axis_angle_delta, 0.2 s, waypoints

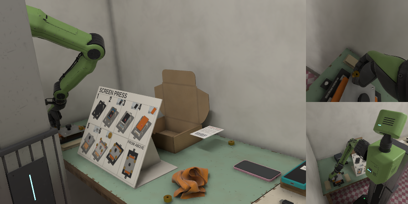R 262 -414 53, 1 -1 -100, 97 -24 1, 17, tips 14 31 124, 23 62 124, 7 63 124, -10 43 55. Base. Camera -1047 456 528, 60 -76 -26, -80 -59 -10

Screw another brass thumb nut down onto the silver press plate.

position: -0.2 -0.1 -0.2; rotation: 0.55 -0.79 -0.28 0.2; gripper: 0.2; thumb: 0.2 2.0 -0.7; index: -0.1 -1.0 -0.3; middle: -0.1 -0.8 -0.3; ring: 0.0 0.0 0.0
base: 0.0 0.0 0.0
